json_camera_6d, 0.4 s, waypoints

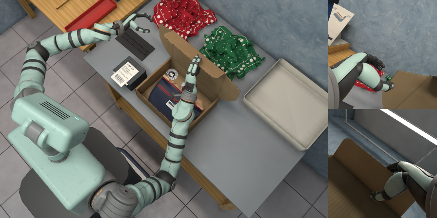R 132 -174 1157, 46 -83 33, -14 -43 -89, 58, tips 13 7 105, 17 81 104, 4 74 105. L -64 -362 1290, 95 28 15, -22 92 -32, 44, tips 13 -11 104, 18 -67 105, 4 -68 105. Base. Camera 1367, -3 -33 -94
{"right": {"position": [0.132, -0.174, 1.157], "rotation": [-0.877, -0.365, 0.311, -0.137, -0.431, -0.892], "gripper": 0.058, "thumb": [0.013, 0.007, 0.105], "index": [0.017, 0.081, 0.104], "middle": [0.004, 0.074, 0.105]}, "left": {"position": [-0.064, -0.362, 1.290], "rotation": [0.228, -0.266, -0.937, -0.222, 0.923, -0.316], "gripper": 0.044, "thumb": [0.013, -0.011, 0.104], "index": [0.018, -0.067, 0.105], "middle": [0.004, -0.068, 0.105]}, "base": [0.000, 0.000, 0.000]}

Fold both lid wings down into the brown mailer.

{"right": {"position": [0.119, -0.145, 1.196], "rotation": [-0.880, -0.367, 0.301, -0.119, -0.443, -0.888], "gripper": 0.058, "thumb": [0.013, 0.003, 0.105], "index": [0.018, 0.071, 0.106], "middle": [0.004, 0.075, 0.106]}, "left": {"position": [-0.064, -0.362, 1.290], "rotation": [0.229, -0.263, -0.937, -0.226, 0.922, -0.314], "gripper": 0.044, "thumb": [0.013, -0.010, 0.104], "index": [0.018, -0.067, 0.105], "middle": [0.004, -0.069, 0.105]}, "base": [0.000, 0.001, 0.000]}
